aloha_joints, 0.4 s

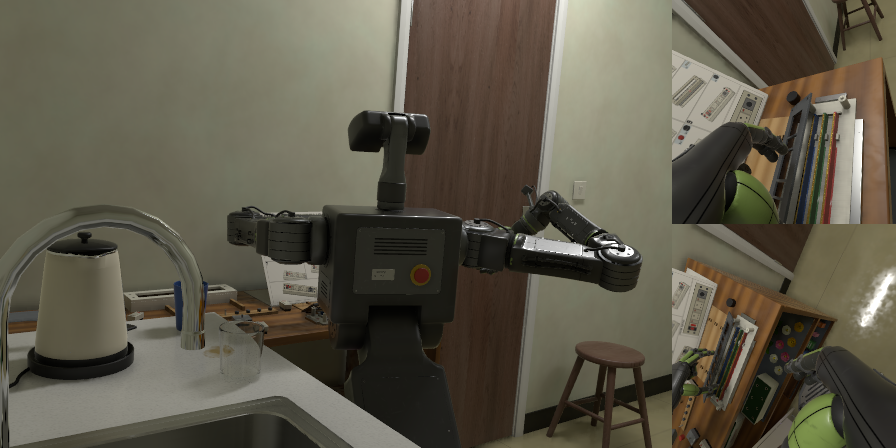R joints 97 126 -74 130 -47 79 -94, 238 -333 243, 14 95 -29, 50 -32 -81, 96, tips 15 -12 123, 21 106 124, 4 106 125, -13 107 122, -28 104 102. L joints 85 17 -88 110 53 -75 65, 436 -72 81, 1 0 -100, -85 53 -1, 82, tips 15 2 124, 23 -95 125, 6 -95 125, -10 -41 66, -21 -39 60. Torso joints 352. Base. Camera -1381 457 534, 96 -23 -14, -22 -97 6
[1.492, 0.293, -1.537, 1.915, 0.918, -1.302, 1.134, 0.85, 0.015, 0.002, 0.124, 0.023, -0.095, 0.125, 0.006, -0.095, 0.125, -0.010, -0.041, 0.066, -0.021, -0.039, 0.060, 1.698, 2.196, -1.285, 2.264, -0.813, 1.376, -1.635, 1.00, 0.015, -0.012, 0.123, 0.021, 0.106, 0.124, 0.004, 0.106, 0.125, -0.013, 0.107, 0.122, -0.028, 0.104, 0.102, 0.352, 0.000, 0.000, 0.000]

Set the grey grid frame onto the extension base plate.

[1.481, 0.324, -1.521, 1.900, 0.959, -1.240, 1.063, 0.77, 0.015, -0.007, 0.125, 0.023, -0.089, 0.125, 0.006, -0.089, 0.125, -0.010, -0.041, 0.065, -0.021, -0.039, 0.060, 1.698, 2.195, -1.283, 2.265, -0.813, 1.376, -1.633, 1.00, 0.015, -0.012, 0.123, 0.021, 0.106, 0.124, 0.004, 0.106, 0.125, -0.013, 0.107, 0.122, -0.028, 0.104, 0.102, 0.352, 0.000, 0.000, 0.000]
